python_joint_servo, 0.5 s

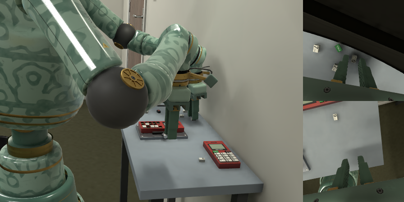R joints 40 46 -53 125 100 -128 108, 358 -208 879, 1 -1 -100, 1 -100 1, 20. L joints 55 18 -65 77 76 -103 93, 520 110 802, 12 2 -99, 17 -99 0, 22. Torso joints 348. Base. Camera 160 -924 1196, 19 93 -31, 98 -18 6
right.servo_j([0.699, 0.799, -0.930, 2.182, 1.751, -2.239, 1.885])
right.gripper.move(0.020)
left.servo_j([0.953, 0.316, -1.140, 1.346, 1.327, -1.801, 1.623])
left.gripper.move(0.022)
torso.move(0.348)
base.move(0.000, 0.000, 0.000)

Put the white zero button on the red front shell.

left.servo_j([0.948, 0.313, -1.142, 1.336, 1.315, -1.786, 1.613])
left.gripper.move(0.015)
